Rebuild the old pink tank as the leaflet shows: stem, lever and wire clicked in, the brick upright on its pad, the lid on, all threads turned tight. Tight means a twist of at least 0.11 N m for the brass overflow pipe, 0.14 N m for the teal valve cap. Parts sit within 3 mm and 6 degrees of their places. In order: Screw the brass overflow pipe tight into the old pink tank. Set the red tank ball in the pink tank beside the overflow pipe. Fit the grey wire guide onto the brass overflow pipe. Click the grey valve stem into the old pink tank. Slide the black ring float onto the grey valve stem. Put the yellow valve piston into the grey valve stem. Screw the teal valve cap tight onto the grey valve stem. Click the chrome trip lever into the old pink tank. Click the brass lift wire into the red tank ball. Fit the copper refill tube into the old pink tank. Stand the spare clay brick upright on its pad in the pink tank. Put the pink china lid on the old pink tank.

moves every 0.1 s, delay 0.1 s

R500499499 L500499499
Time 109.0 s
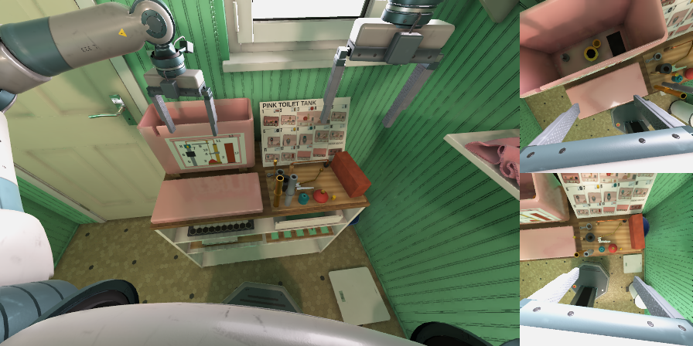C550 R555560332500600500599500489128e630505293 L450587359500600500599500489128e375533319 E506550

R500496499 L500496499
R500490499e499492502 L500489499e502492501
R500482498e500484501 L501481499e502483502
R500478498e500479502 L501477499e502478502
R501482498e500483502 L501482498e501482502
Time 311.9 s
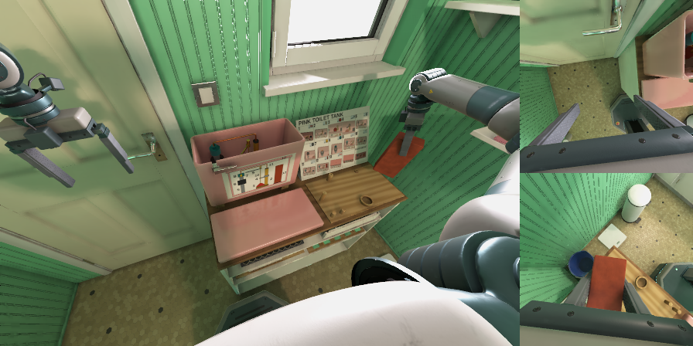C548 R654623387524596483442500419057e643551312 L397590321500600500594500534128e347534253 E480548

hold
hold
R498491499
hold
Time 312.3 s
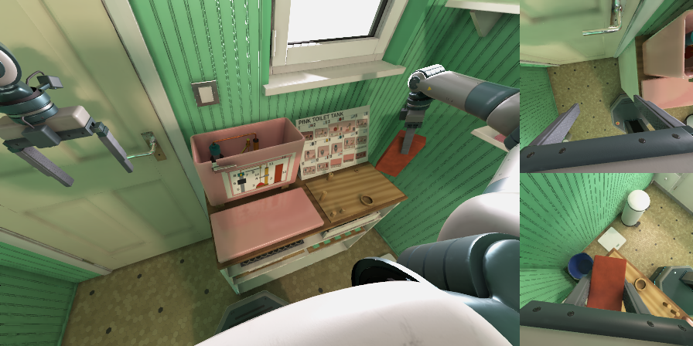C548 R654622387524595482442500419057e643550313 L397589322500600500594500534128e346534253 E480548

hold
R497491498
R496491497
R495490497
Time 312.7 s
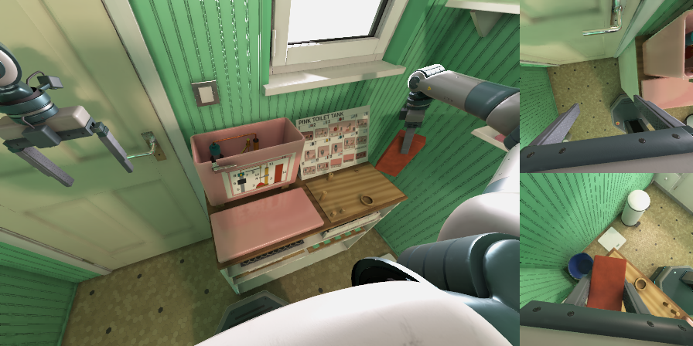C548 R654621387524595482442500419057e643550313 L397589322500600500594500534128e347534253 E480548

hold
hold
hold
R495485499500496499500
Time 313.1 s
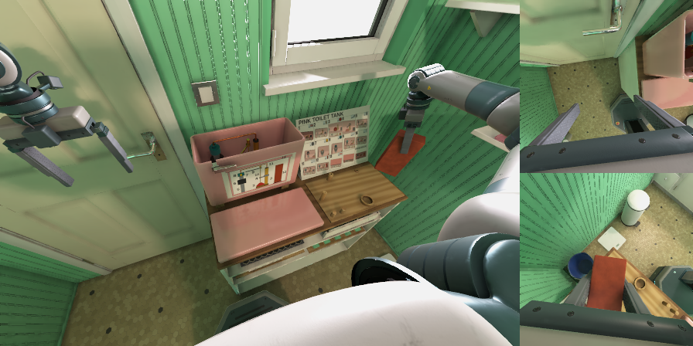C548 R653621387524595482442500419057e643550313 L397589322500600500594500534128e347534253 E480548

R491477499500491499500
R481467500500485500500
R470461500500481500500
R456456502500475500500
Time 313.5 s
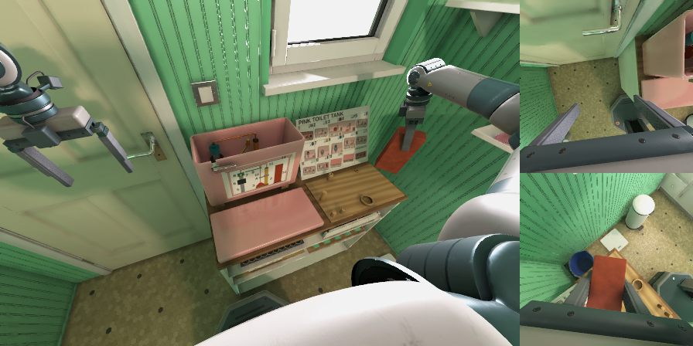C548 R648614387527595486455500411057e643549311 L397589322500600500594500534128e346534253 E480548

R444454503500471500500
R436453504500469501500
R432454504500468501500
R431454504500468500500
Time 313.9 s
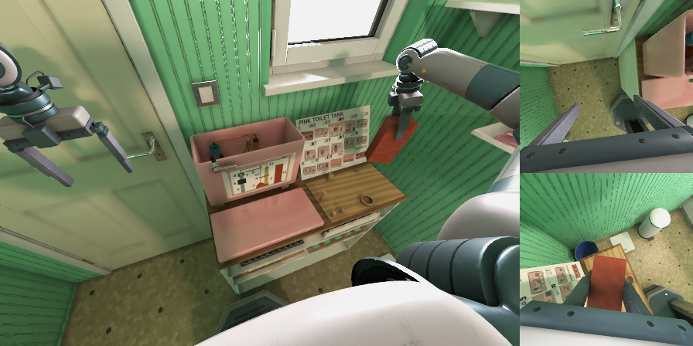C548 R629601389530595496489500401057e642546313 L397589322500600500594500534128e347534253 E480548

R430455503500468500500e483482519
R429455503500468500500e481480520
R428456503500468500500e479478521
R428456504500468500500e476479523
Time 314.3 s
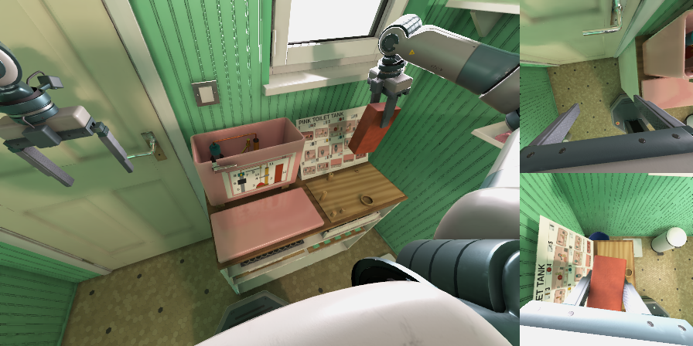C548 R606588391530595508528499404057e637540319 L397589322500600500594500534128e347534253 E480548

R428456503500467500500e473477524
R428456503500467500500e471477524
R428455503501468500500e468475524
R427455503501468500500e466474523
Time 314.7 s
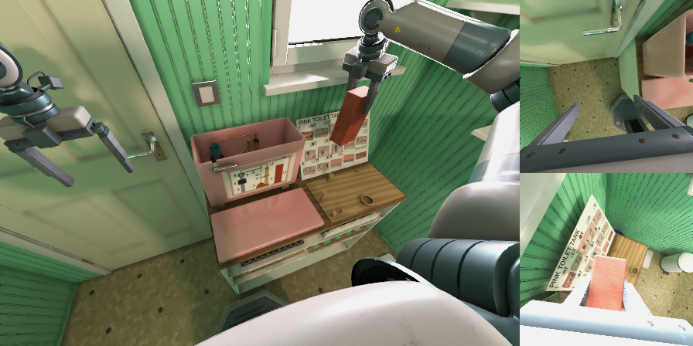C548 R582575393524595518562499422057e628532327 L397589322500600500594500534128e347534253 E480548

R427455502501468500500e464467520
R427456501500468500500e462464518
R428456501500468500500e460465517
R429458501501467500500e460472517
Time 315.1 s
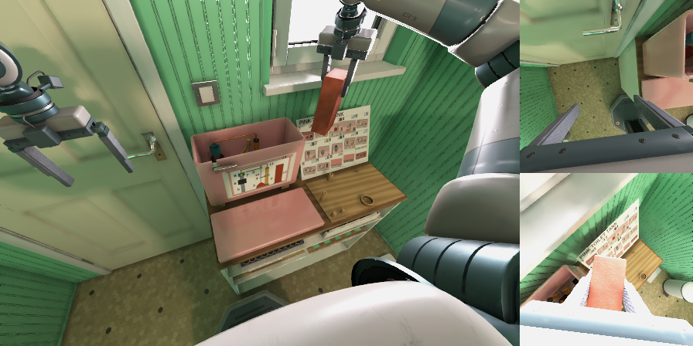C548 R557563394515596525587499451057e616522333 L397589322500600500594500534128e347534253 E480548

R431463501501467500500e461478516
R435472501501467500500e465485515
R441481500501467500500e469491514
R450494500501467500500e477499512
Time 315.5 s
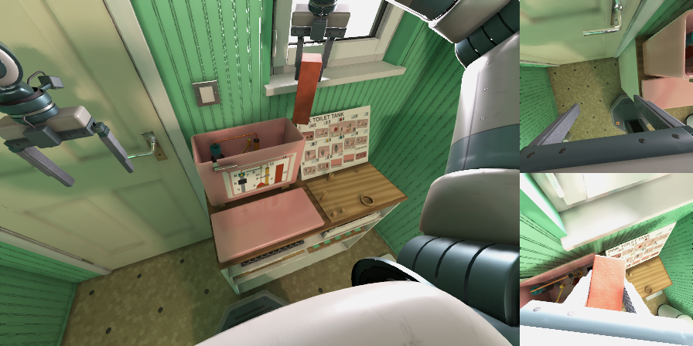C548 R535555396504596529599499490057e605516338 L398589322500600500594500534128e348534253 E480548

R460504499501469500500e485506510
R472513498500473500500e493512508
R482518497500478500500e498514506
R491517497500484500500e502514504
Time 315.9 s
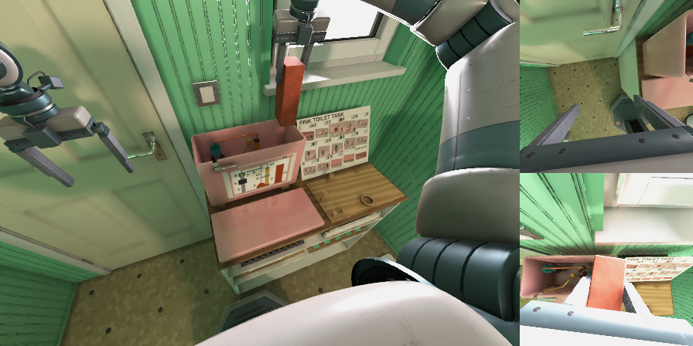C548 R523560396493595529597499524057e602519341 L398589321500600500594500534128e348534253 E480548

R496514497500489500500e502511503
R499505497500494500500e501506502
Re499502501
hold
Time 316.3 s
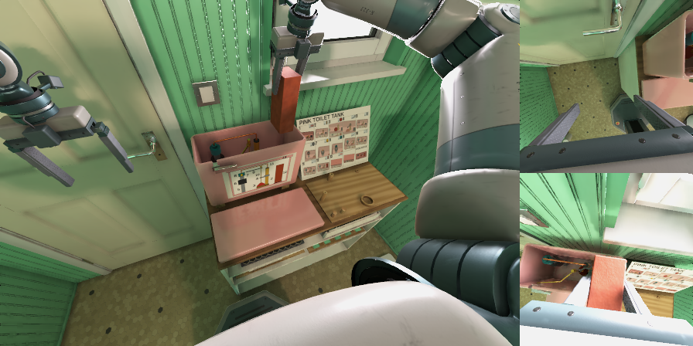C548 R522566396490595528594499534057e603522342 L398589321500600500594500534128e348534253 E480548

hold
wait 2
R500493497
R501494497
hold
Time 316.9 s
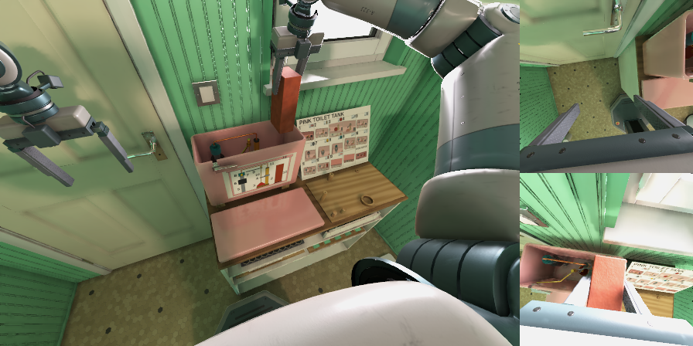C548 R522565396490595528594499534057e603522342 L398589321500600500594500534128e348534253 E480548

R501494496
hold
hold
R500492497
hold
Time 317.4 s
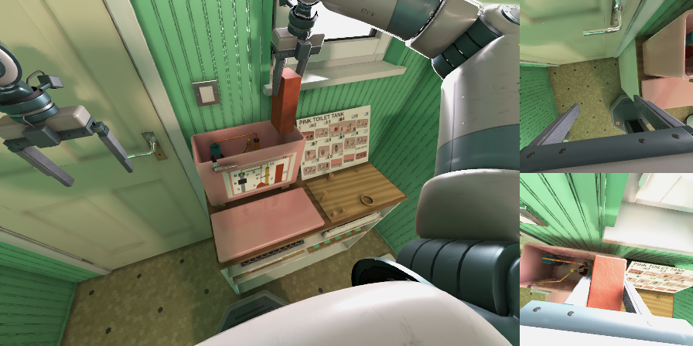C548 R522566396490595528594499534057e603523342 L398589321500600500594500534128e348534253 E480548

R500496497
R500506497501500501500
R500518498e504511502
R500529498501500501500e504516503
R500536498e504517503
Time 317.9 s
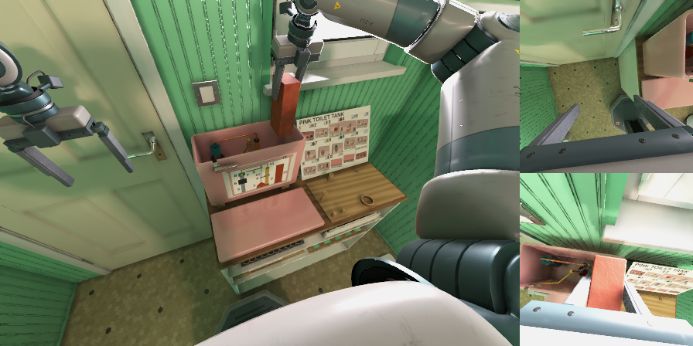C548 R522573396489595529594500534057e605526342 L398589322500600500594500534128e348534253 E480548

R500543497e503521504
R499547497e503523504
R500550496e503524504
R500551496e500525505
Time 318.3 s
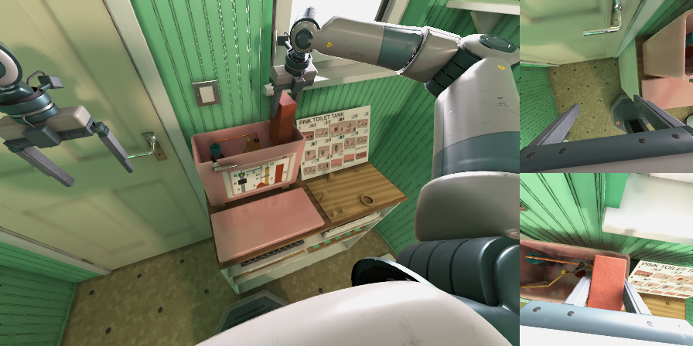C548 R522591397489595530594500534057e607534343 L398589321500600500594500534128e348534253 E480548

R500551496e499525505
R500551496e498525505
R500550496e498523504
R501547496e497523504
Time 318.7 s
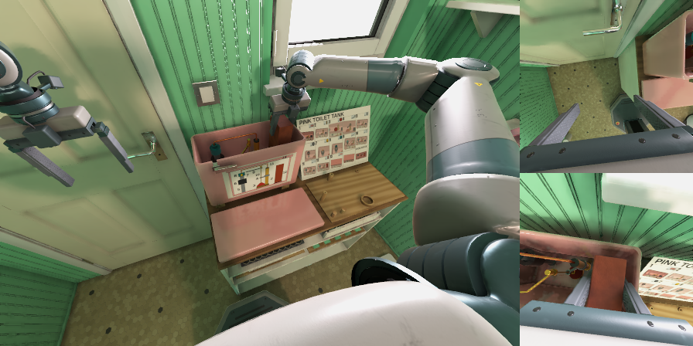C548 R522612396489595530594500534057e608544344 L398589321500600500594500534128e348534253 E480548

R501541496e495519504
R501531497e494515504
R500520497e495509503
R500510497e497507502
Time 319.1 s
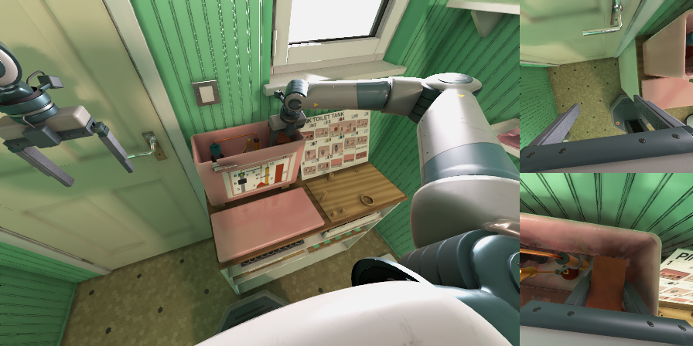C548 R522627396489595529594500534057e607550344 L398589321500600500594500534128e348534253 E480548

R500505497e497506502
R500504497e496505502
R500504497e497505502
R500502497e496503502
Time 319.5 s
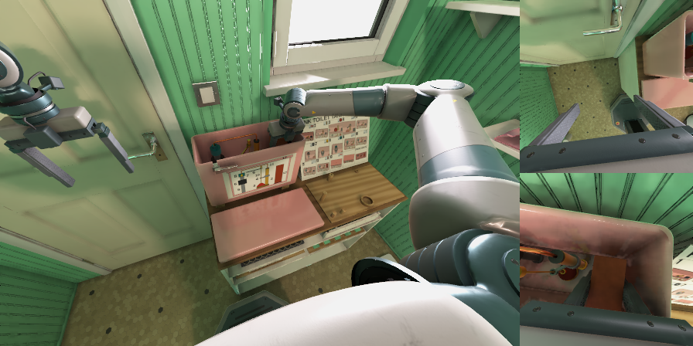C548 R522631397490595529594500534057e607552345 L398589321500600500594500534128e348534253 E480548

R500500497e497502501 Le501499502
Re498501501
hold
hold
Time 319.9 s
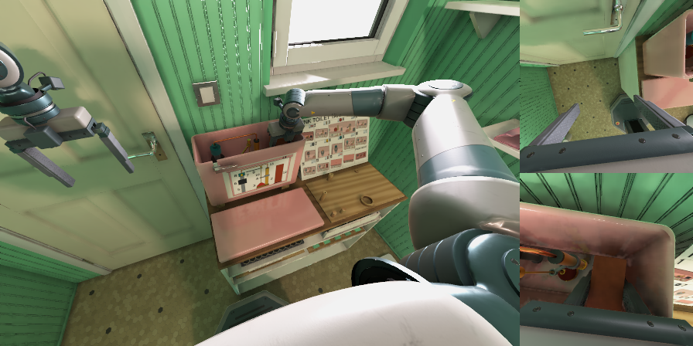C548 R522631397490595529594500534057e607552346 L397589322500600500594500534128e348534253 E480548

hold
R500493498
hold
hold
hold
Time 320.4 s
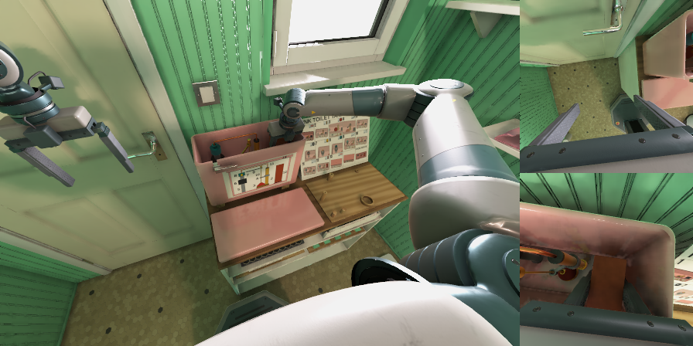C548 R522631397490595529594500534057e607552345 L398589322500600500594500534128e348534253 E480548

R500492497
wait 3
R500493498500500500513 L505504496500496500482
R500497498 L510511495500491500500
R500490498 L519521494500485499500
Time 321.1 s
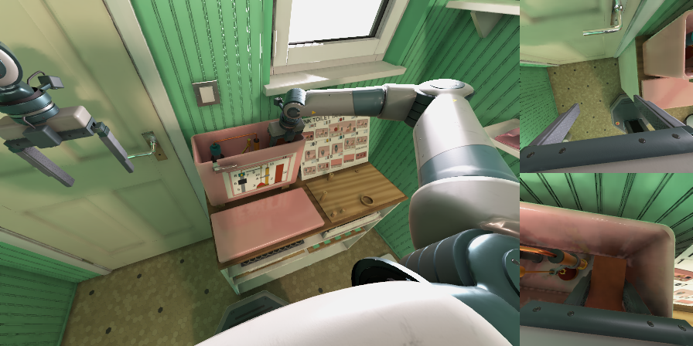C548 R522630397489595530594500534069e607552345 L398590321500600500593500536112e348534254 E480548

R501487497500500500500 L525530495500480499500
R500467500 L534539495500474499500
R500450499 L540545493500468499500
R501438499 L546552490499463499500e510519525
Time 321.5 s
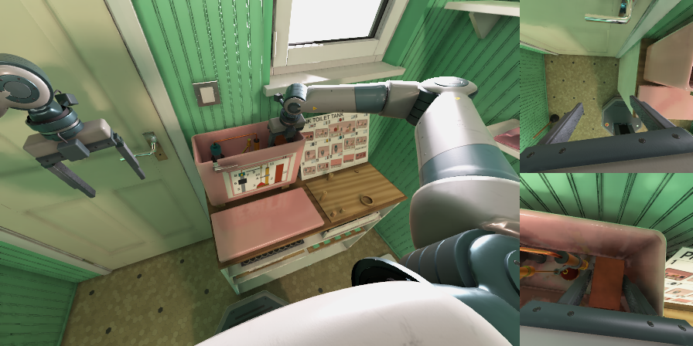C548 R522623397489595530594500534070e608548345 L407601320501600500581500559110e349539259 E480548

R501437498 L550556489500460498500e514521529
R501446498499502500500 L551558489500459498500e517525532
R501458498498504499500e493479501 L552559490500458498500e519532534
R503471496498506499500 L552558490500458498500
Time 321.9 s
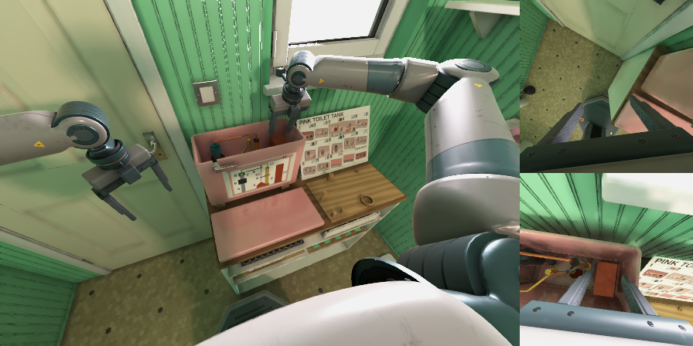C548 R522602397489595530594501533070e608539344 L424620317502600500545499589110e355546270 E480548

R507480492498508499540 L551558490500459498500
R518488482497513500500 L548554490500461498500
R529492471496517500500 L544549490500465498500
R541495459495522500500 L537540492500470498500
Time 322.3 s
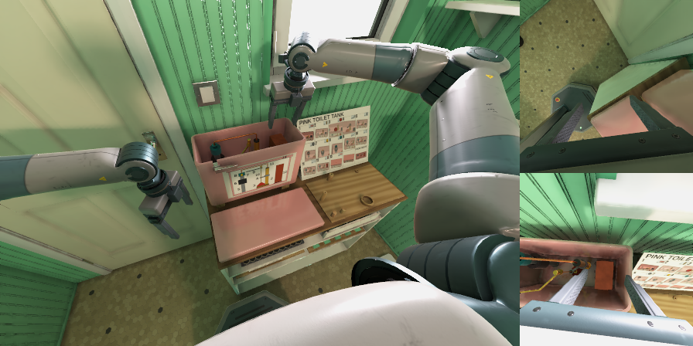C548 R525596393493596528598501522110e611537342 L442641314503600500498500600110e364561281 E480548

R550499450494526500500 L530533493500475499500
R555501445493529501500e541503471 L521524495501482499500
R557506443492530501500e544507467 L515517496501488499500
R556514443491532502500e542511465 L508509498501493499500
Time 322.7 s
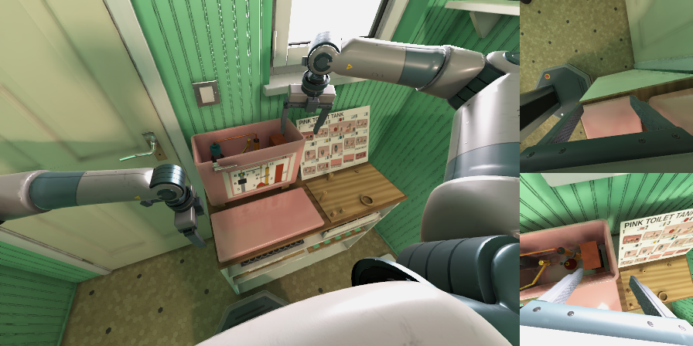C548 R542596377500597523600503491110e624538332 L451652312504600501470500595110e369570286 E480548

R553525445491534502500e541517464
R545540451490537503500
R537553459490538504500
R527565469491537505500
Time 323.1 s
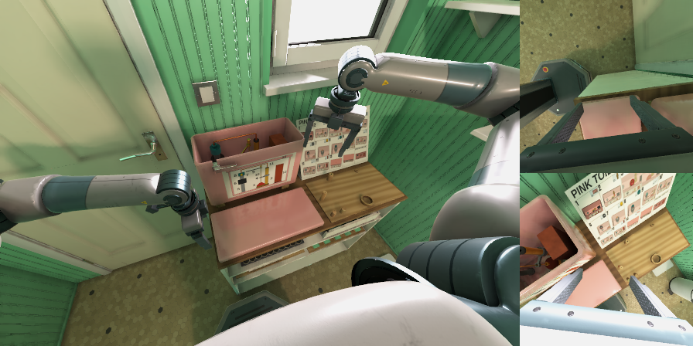C548 R560606360503599512587503451110e638545320 L453654312505600502466500594110e370572286 E480548

R518571478493535505500
R509575486494532505500
R503574492495530505500e501518500
R499568496496526505500
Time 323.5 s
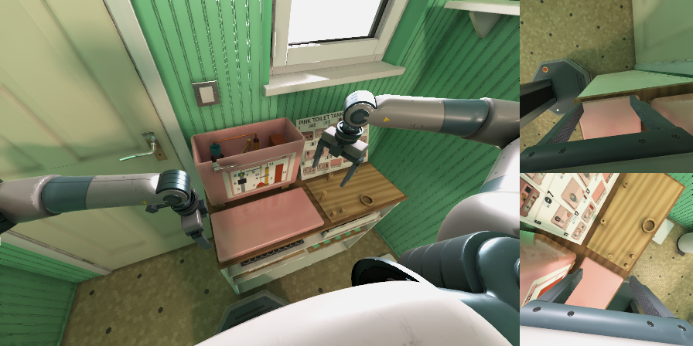C548 R566628353501600503563502422110e642552315 L453654312505600502466500594110e369572286 E480548

R498558497497522504500
R499544498498516503500
R499530498499511503500
R499516499500506502500
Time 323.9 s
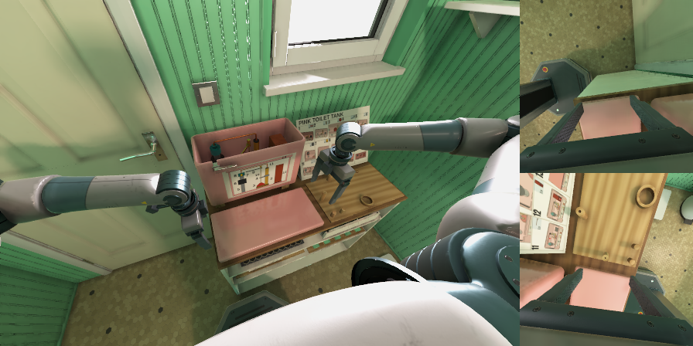C548 R566651352496600498537500407110e641558317 L453654312505600502466500594110e369572286 E480548

R499506499500503501500
hold
hold
hold
